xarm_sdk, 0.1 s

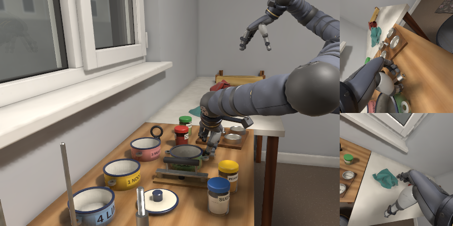R 431 -88 332, 0 0 -100, 100 0 0, 96, tips 15 -12 123, 21 106 124, 4 106 125, -13 107 122, -28 104 102. L 395 343 22, 24 8 -97, -30 95 0, 35, tips 15 -22 124, 24 -72 125, 6 -72 125, -10 -40 66, -21 -39 60. Camera -39 1083 413, 60 -75 -28, -78 -62 -3
right.set_servo_cartesian([431.1, -88.4, 332.0, -180.0, 0.0, 90.0])
right.set_gripper_position(850)
right.move_thumb(15.0, -12.0, 123.1)
right.move_index(21.1, 105.6, 124.2)
right.move_middle(3.9, 106.3, 125.3)
right.move_ring(-12.5, 106.7, 121.6)
right.move_little(-28.2, 104.3, 102.2)
left.set_servo_cartesian([395.3, 343.2, 22.4, 179.9, 14.4, -162.6])
left.set_gripper_position(313)
left.move_thumb(15.1, -21.7, 124.4)
left.move_index(23.6, -72.3, 125.4)
left.move_middle(5.8, -71.7, 125.2)
left.move_ring(-9.7, -40.4, 66.0)
left.move_little(-21.3, -39.2, 59.7)

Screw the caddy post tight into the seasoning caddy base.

left.set_servo_cartesian([394.8, 343.1, 18.4, 179.9, 14.4, -162.6])
left.set_gripper_position(243)
left.move_thumb(15.1, -26.2, 124.4)
left.move_index(23.6, -67.4, 125.4)
left.move_middle(5.8, -67.1, 125.2)
left.move_ring(-9.7, -40.6, 65.9)
left.move_little(-20.6, -39.4, 59.1)
